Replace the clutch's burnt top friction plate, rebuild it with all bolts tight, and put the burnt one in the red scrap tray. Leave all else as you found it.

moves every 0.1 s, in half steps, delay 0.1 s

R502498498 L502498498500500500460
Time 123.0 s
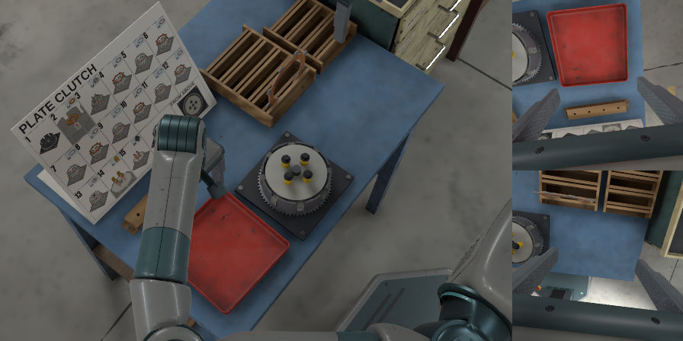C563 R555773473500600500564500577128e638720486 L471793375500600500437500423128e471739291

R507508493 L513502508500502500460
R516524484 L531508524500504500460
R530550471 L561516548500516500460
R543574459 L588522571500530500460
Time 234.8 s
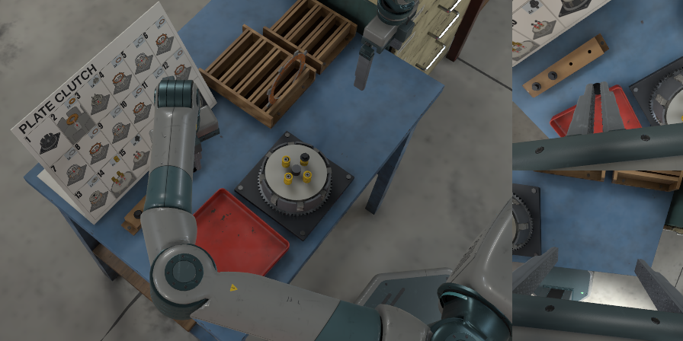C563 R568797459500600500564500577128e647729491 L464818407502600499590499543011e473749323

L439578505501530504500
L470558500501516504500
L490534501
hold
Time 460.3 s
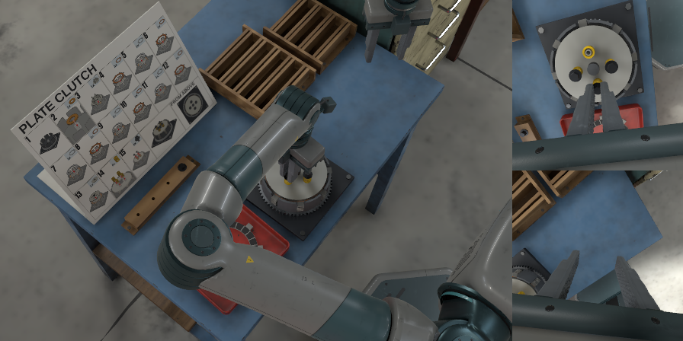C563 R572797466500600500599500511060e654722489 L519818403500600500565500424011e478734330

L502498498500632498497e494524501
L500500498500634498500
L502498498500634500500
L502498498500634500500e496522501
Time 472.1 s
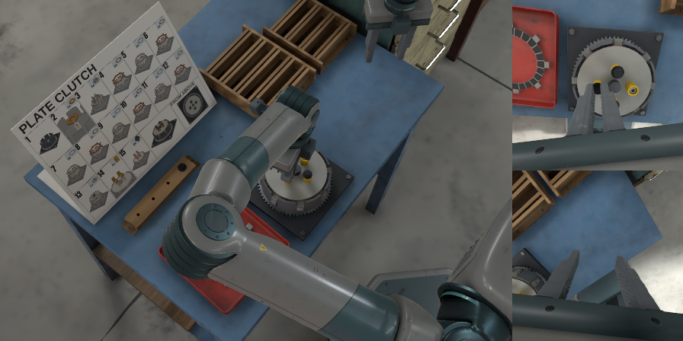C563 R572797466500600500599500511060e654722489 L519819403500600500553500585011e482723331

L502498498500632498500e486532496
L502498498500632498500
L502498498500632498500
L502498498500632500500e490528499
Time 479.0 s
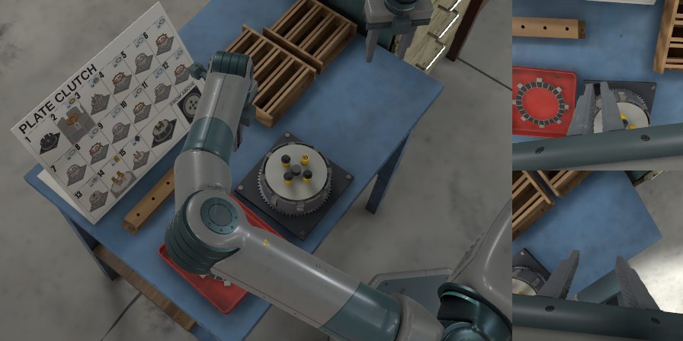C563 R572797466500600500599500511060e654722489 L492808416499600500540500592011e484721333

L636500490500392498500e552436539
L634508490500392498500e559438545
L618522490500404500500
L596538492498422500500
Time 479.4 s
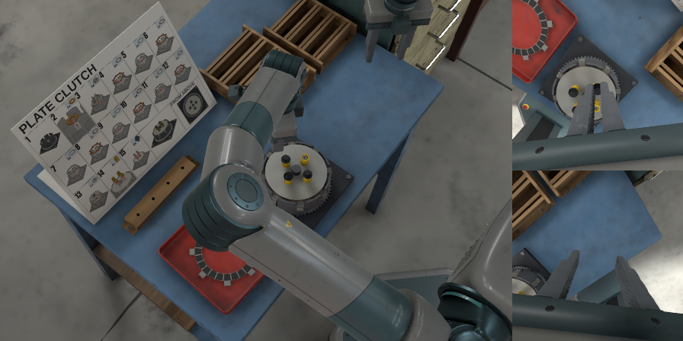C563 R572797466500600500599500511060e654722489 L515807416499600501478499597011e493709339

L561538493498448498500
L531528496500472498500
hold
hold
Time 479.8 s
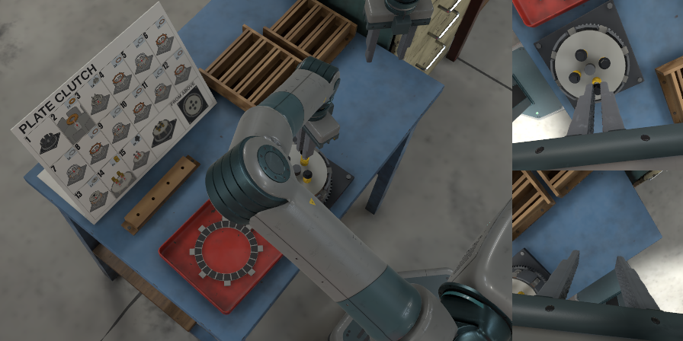C563 R572797466500600500599500511060e654722489 L528813415500600499444500583011e499706346

hold
hold
hold
hold
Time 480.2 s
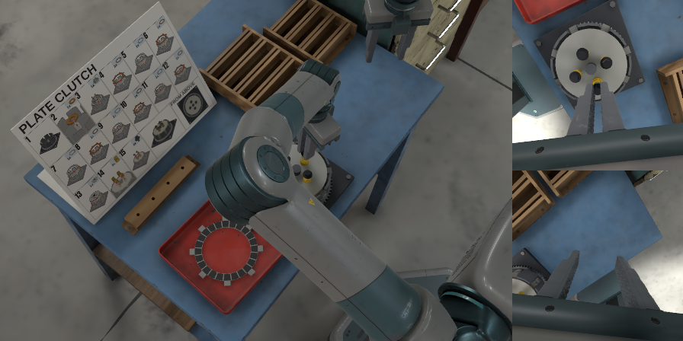C563 R572797466500600500599500511060e654722488 L528814415500600500443500582011e499706346

L500500496
L499504496
L499506496
L498508498
L500510498
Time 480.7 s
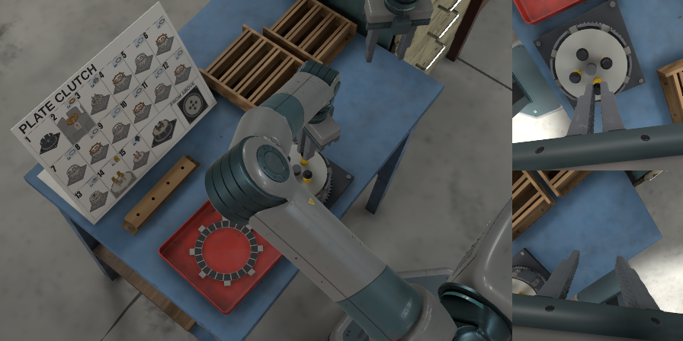C563 R572797466500600500599500511060e654722488 L528815415500600500443500582011e499706346

L500512498
L500512496
L500510496
L500510496
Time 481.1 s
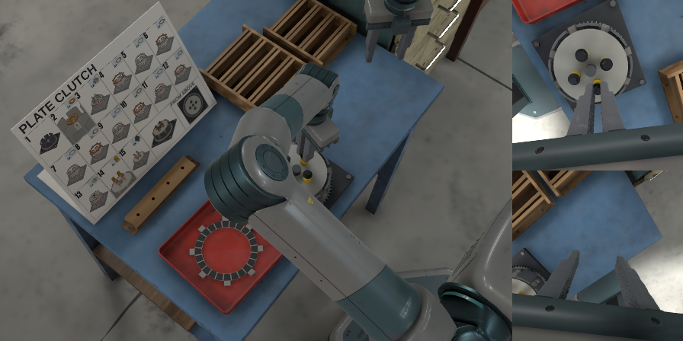C563 R572797466500600500599500511060e654722488 L528817415500600500443500582011e499707347

L500510498
L500508498
L500498498
hold
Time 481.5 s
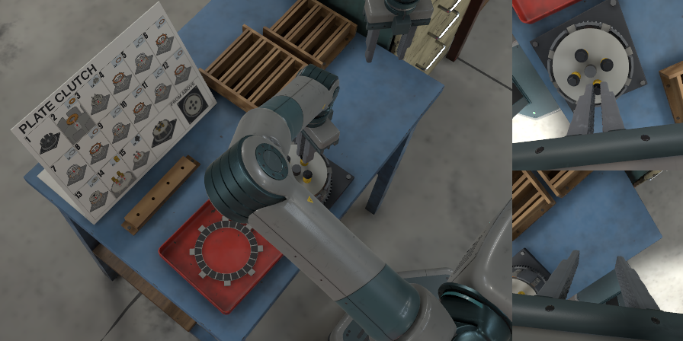C563 R572797466500600500599500511060e654722489 L528818415499600500443500582011e499707347

hold
hold
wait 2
L500498498500520500505
L502500498500542500500
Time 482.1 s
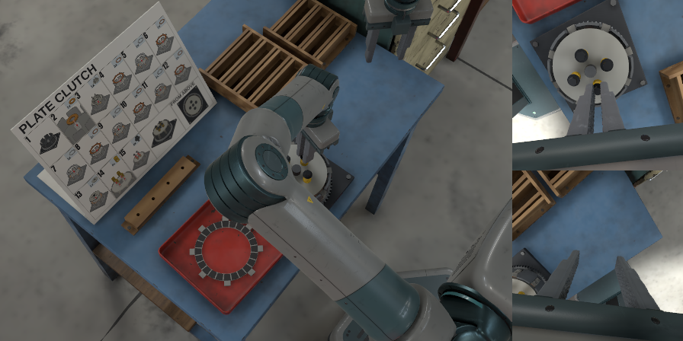C563 R572797466500600500599500511060e654722488 L528818415500600500443500582011e499707347

L502500498500578500500
L502500498500606500500
L502500498500624498500
L502500498500630498500
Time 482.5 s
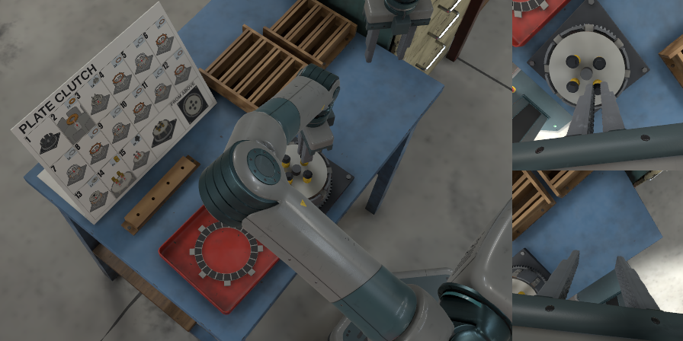C563 R572797466500600500599500511060e654722489 L528818415499600500477500597011e496711346

L502500498500632498500
L502500496500632498500e474542495
L502500496500632498500
L502500496500632498500
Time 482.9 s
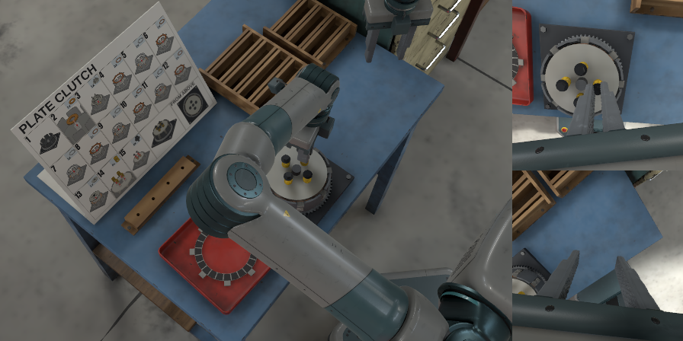C563 R572797466500600500599500511060e654722489 L528818415500600500552500586011e491719345

L502500496500632500500
L500500496500632498500e482538496
L500500496500632498500
L500500496500632498500
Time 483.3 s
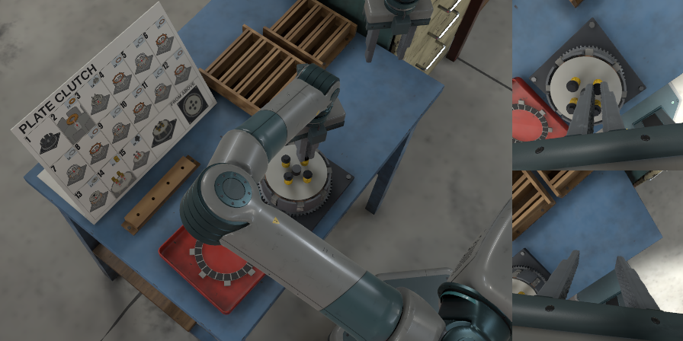C563 R572797466500600500599500511060e654722489 L528818415500600500597500524011e488725344

L500500496500632500500
L500500496500632500500
L500500496500632500500e490530501
L500500496500632500500
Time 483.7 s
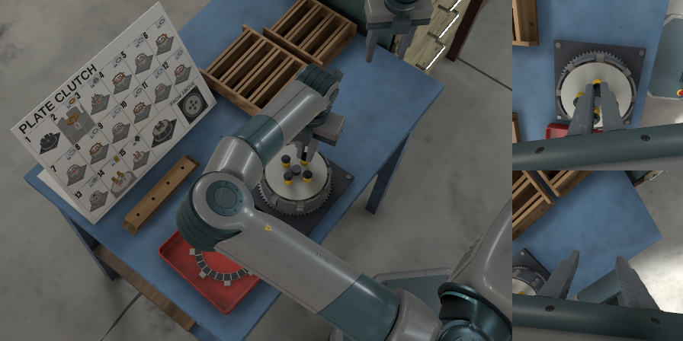C563 R572797466500600500599500511060e654722488 L528818415500600500586500449011e485730344

L500500496500632500500
L500500496500632500500
L500500498500632500500e494524501
L500500498500632500500
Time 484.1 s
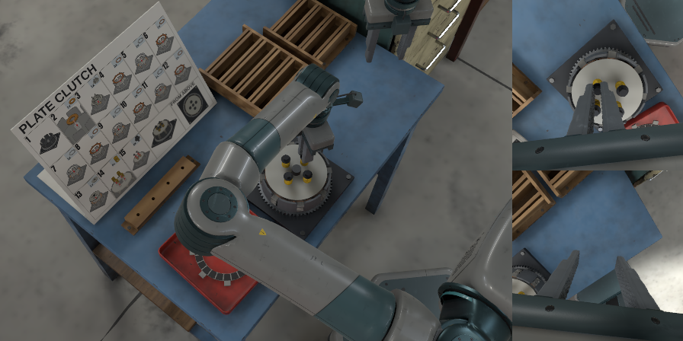C563 R572797466500600500599500511060e654722489 L528818415500600500525500403011e484735344

L500500498500632500500
L500500498500632500500
L500500498500632500500
L500500498500632500500e496520501
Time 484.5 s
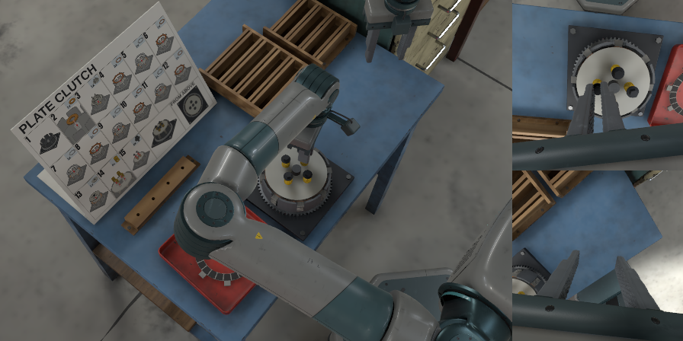C563 R572797466500600500599500511060e654722488 L528818415500600500450500413011e483739344

L500500498500632500500
L500500498500632500500
L500500498500632500500
L500500498500624500500e498518502
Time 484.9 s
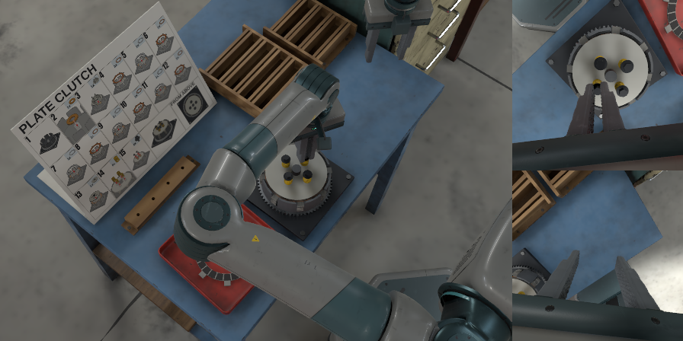C563 R572797466500600500599500511060e654722489 L528818415500600500403500474011e482742344

L500500498500588500500
L500500498500546500500
hold
hold
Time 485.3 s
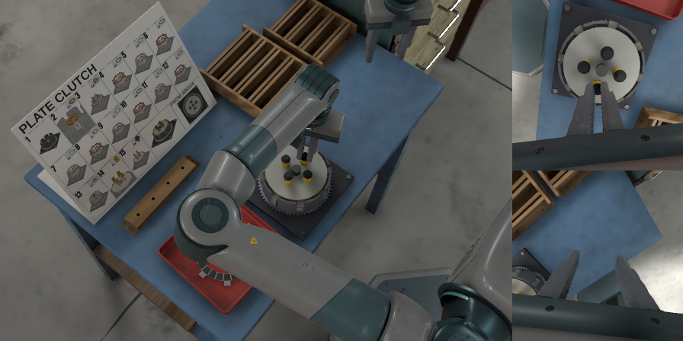C563 R572797466500600500599500511060e654723489 L528818415500600499405500530011e482744344

hold
L500498498500486500510
L500498498500468500507
L500498498502430500500
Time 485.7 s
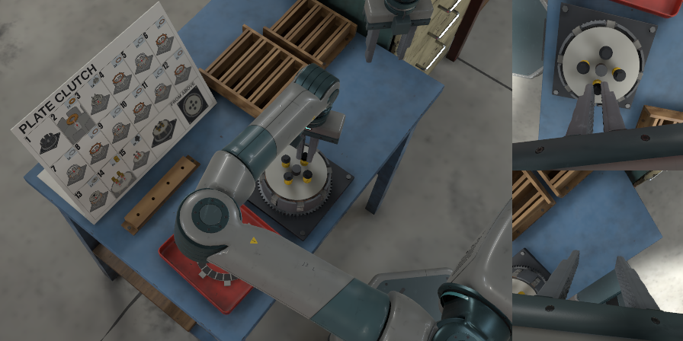C563 R572797466500600500599500511060e654723488 L528818415500600499405500530021e482744344

L502496498502396500500
L500496498500370500500e504482500
L500498498500362500500
L500498498500360500500
